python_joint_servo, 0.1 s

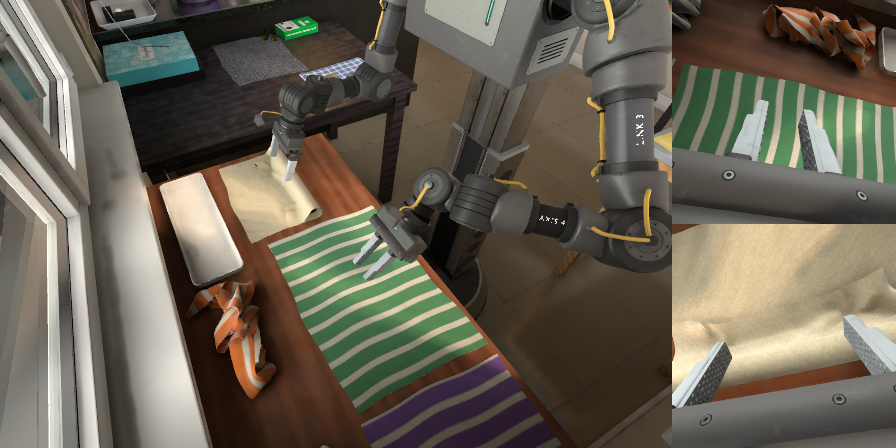R joints 5 5 -11 105 -9 -90 24, 499 -219 887, 34 -3 -94, -8 -100 0, 110. L joints 23 46 -48 120 -27 -66 85, 522 261 977, 71 -4 -71, -5 -100 0, 31. Torso joints 901. Camera 783 602 1606, -32 -57 -76, -86 51 -1
right.servo_j([0.092, 0.082, -0.190, 1.829, -0.148, -1.568, 0.425])
right.gripper.move(0.110)
left.servo_j([0.401, 0.803, -0.844, 2.091, -0.463, -1.159, 1.484])
left.gripper.move(0.031)
torso.move(0.901)

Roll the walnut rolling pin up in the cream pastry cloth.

right.servo_j([0.091, 0.087, -0.213, 1.831, -0.143, -1.568, 0.443])
left.servo_j([0.401, 0.803, -0.844, 2.090, -0.463, -1.158, 1.484])
